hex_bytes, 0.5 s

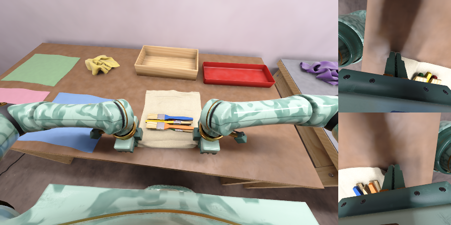R 122 459 148, 0 100 0, -6 0 -100, 2. L -134 466 156, -1 100 1, 5 -1 100, 2. Base. Camera 480, 0 84 54, 100 0 0

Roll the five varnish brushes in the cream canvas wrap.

800800800800800800F8D7FD7E97F480F7FB800F89800800800
